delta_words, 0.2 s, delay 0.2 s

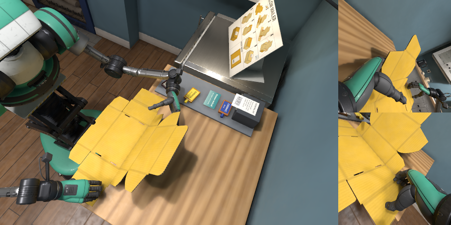R -261 847 135, 3 98 20, 100 -3 -3, 68, tips 15 5 125, 21 89 126, 4 87 125, -12 87 122, -27 89 109. L 12 753 386, -71 0 -71, -69 -21 69, 96, tips 15 12 123, 21 -106 124, 4 -106 125, -13 -107 122, -28 -104 102. Base. Camera 1724, 6 87 48, 100 -6 0

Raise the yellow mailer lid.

R right 1 down 18 near 1 close 22t500519499i500490500m500494500r500500500l500500500 L right 0t500500500i500500500m500500500 B500500500
